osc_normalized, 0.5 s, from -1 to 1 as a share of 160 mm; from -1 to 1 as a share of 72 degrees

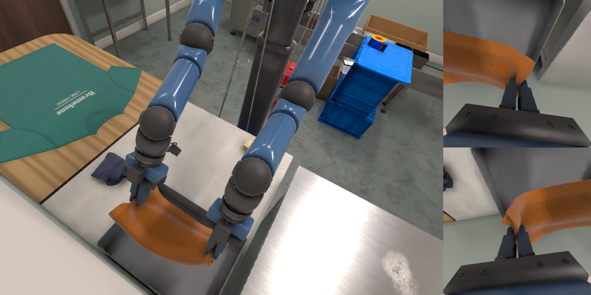R 798 -13 224, 48 -1 -87, 1 100 0, 11. L 801 221 225, 48 -1 -88, 1 100 0, 11. Base. Camera 932 242 800, -56 -22 -80, -50 86 11

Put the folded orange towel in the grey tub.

[-0.003, 0.000, -0.347, 0.000, 0.000, 0.000, 0.88, 0.002, -0.001, -0.347, 0.000, 0.000, 0.000, 0.88, 0.000, 0.000, 0.000]
